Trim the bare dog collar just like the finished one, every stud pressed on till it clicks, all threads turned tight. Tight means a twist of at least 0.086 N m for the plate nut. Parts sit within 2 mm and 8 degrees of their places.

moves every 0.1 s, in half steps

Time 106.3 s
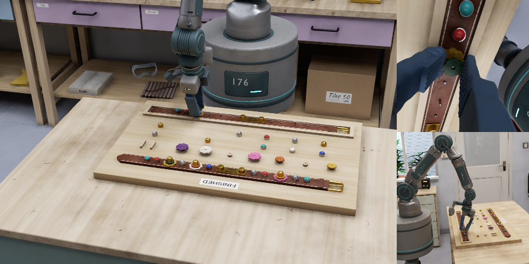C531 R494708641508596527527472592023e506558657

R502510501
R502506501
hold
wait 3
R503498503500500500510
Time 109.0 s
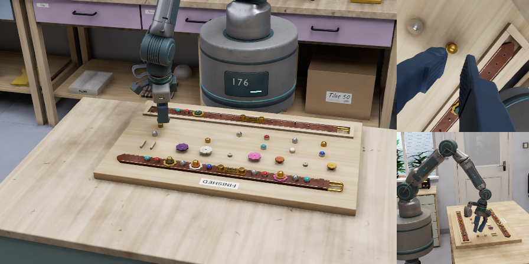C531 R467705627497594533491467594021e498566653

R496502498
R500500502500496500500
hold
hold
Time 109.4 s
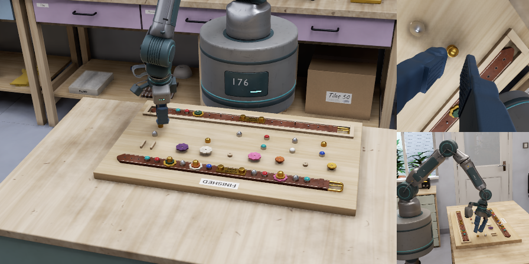C531 R466705626496594533488467594021e498567652

hold
R496508503
R487520504
R487530504
R494532503
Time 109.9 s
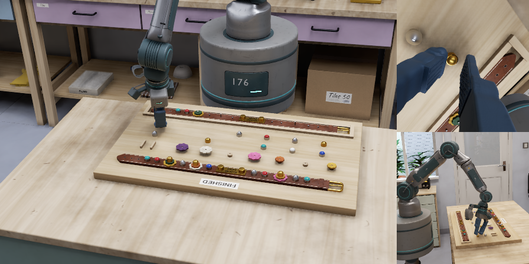C531 R464709627497594533489467594021e496569651

R501530504
R503526504
R503518506
R503516506500500500494
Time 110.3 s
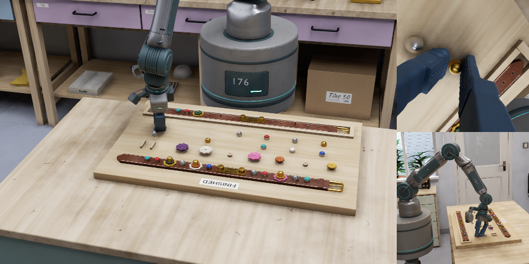C531 R464712627496595532489468594018e495571650

hold
R503516508504500501500
hold
hold
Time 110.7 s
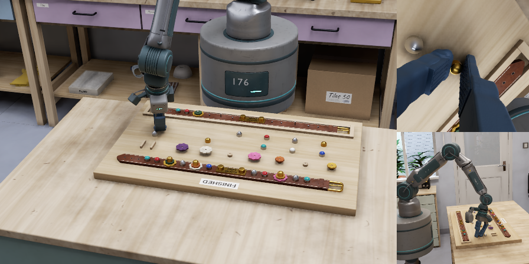C531 R464713627496594533489467594014e495572649

hold
R501506506
R501498506
R503482508
R507462507
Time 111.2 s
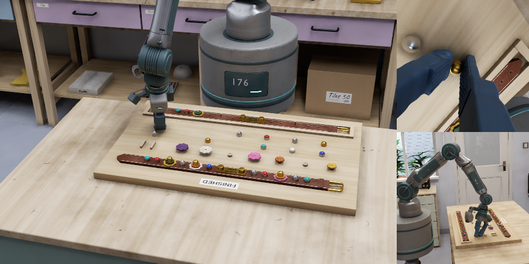C531 R464711627496594533489467594014e495571650

R515450506500502502500
R529452510500508500500
R544464516500514500500
R560474521500518500500
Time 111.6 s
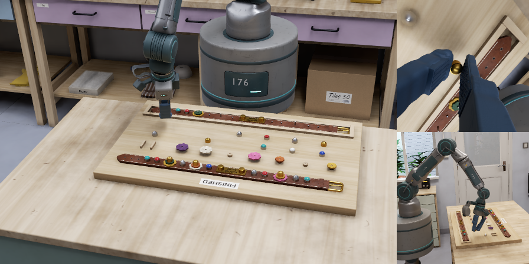C531 R471703629498594533495467594014e499564654

R576486526500520500500
R585492530500522498500
R584498531500522498500
R577500526500522498500
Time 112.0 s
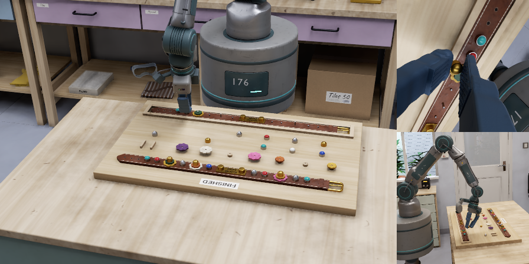C531 R486702635503594533509467594014e506559656

R561502520500522500500
R546504516500522500500
R530504512500522498500
R520504509500518498500
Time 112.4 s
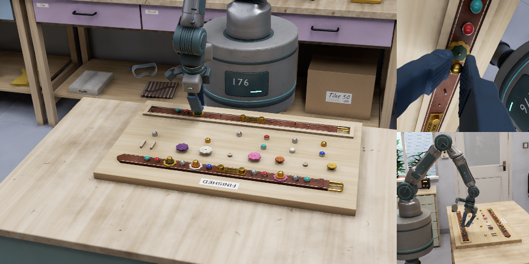C531 R495703638508594532523467592014e509558657

R509502504500512498500
R505500503
hold
hold
R495506512
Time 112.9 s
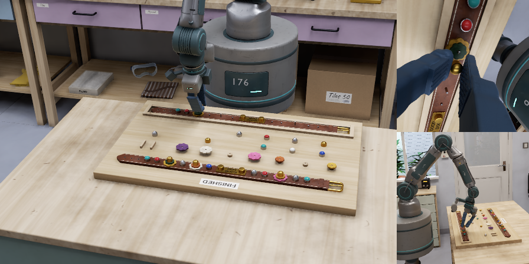C531 R495703638509594532526467591014e508558657

R489514520
R491518519
R496516509
R501512504
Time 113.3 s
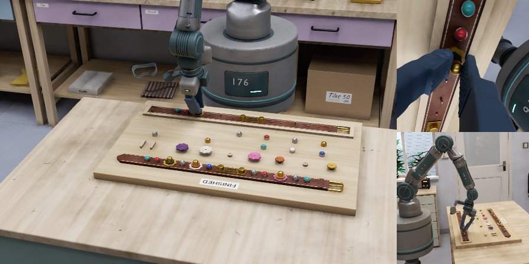C531 R494707641510594532526467591014e506559656

R501510502
hold
hold
R502498501
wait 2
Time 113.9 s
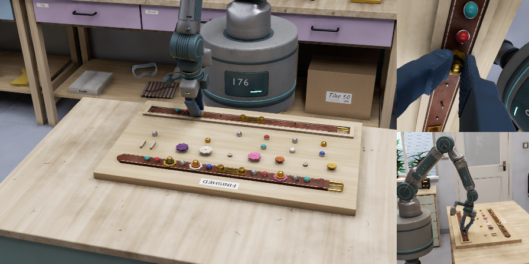C531 R494708641509594532526467591014e505561655

R502498501500500500503
hold
R502492501498500501500
R501482504493500504500
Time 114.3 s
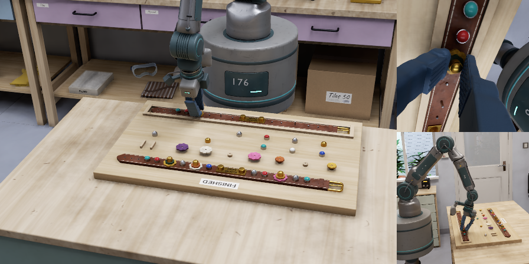C531 R494708640509595531526468591017e506560655

R500476500487500506500
R498476492483500505500
R497484482486500504500
R497494480492500502500
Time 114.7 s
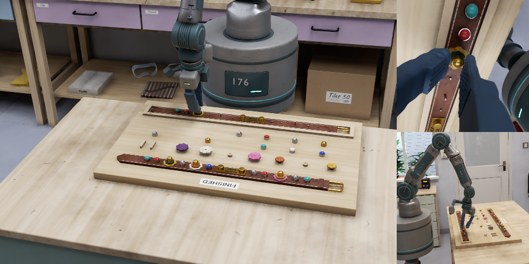C531 R493704638506597522527477594017e508555660

R498504484
R498514494
R501522502
R504528505
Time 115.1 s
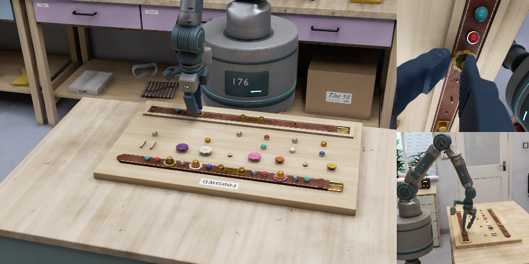C531 R492706637506597521527478594017e507557658

R504534507
R504534507
hold
hold
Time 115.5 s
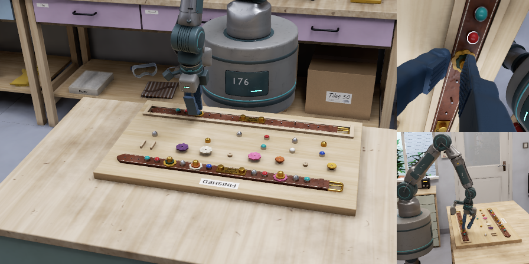C531 R492706637506597522527477594017e507557658

R504512505
R502494501
R498484499
R490478494500500500503
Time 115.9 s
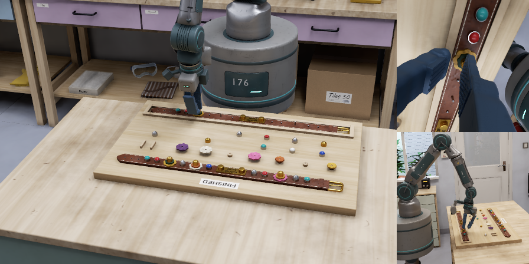C531 R492705636506597522527477594017e507556659

R477478485500496500500
R466484474502490499500
R450488460504484501500
R439492451506480501500
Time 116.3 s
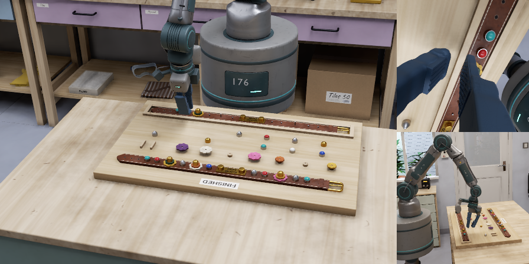C531 R484702630505597524519475595018e505557658

R429494444506478501500
R429498443506478501500
R435502448504478501500
R446506455504478502500
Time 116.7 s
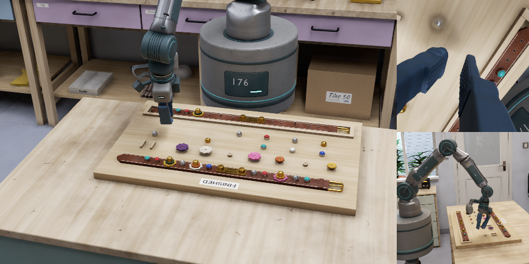C531 R470702619501596529504471596020e500565652

R458510468506478502500
R472510476506478500500
R484510486504482500500
R491506491502486500500
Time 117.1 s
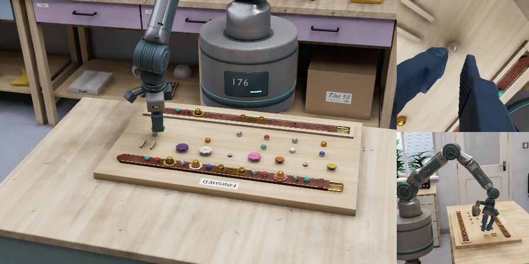C531 R464705614497594533491467594020e498572648

hold
hold
R502498502500500502500
hold
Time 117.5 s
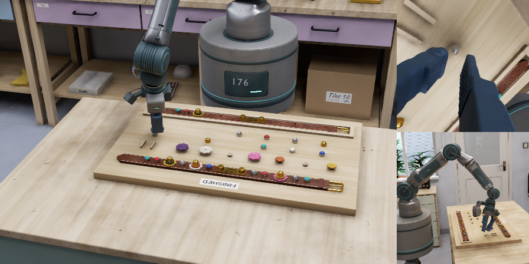C531 R463705614496594533489467594020e497572647

hold
R493510505
R485522508
R485532508
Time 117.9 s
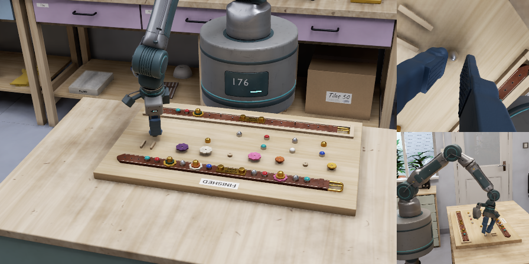C531 R461708614496594533489467594020e496574647

R492530503
R500530504
R501526504
R501518506
